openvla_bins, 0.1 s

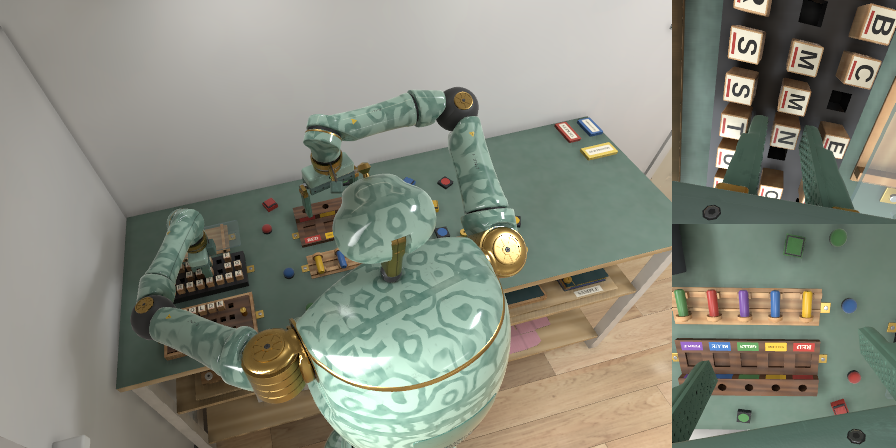R -11 -54 1106, 6 63 77, -88 40 -25, 110. L -372 131 1333, 6 63 77, -23 -74 63, 26. Base. Camera 1140, -6 -63 -77

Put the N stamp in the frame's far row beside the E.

128 128 128 128 128 128 255 128 128 128 128 128 128 61 128 128 128
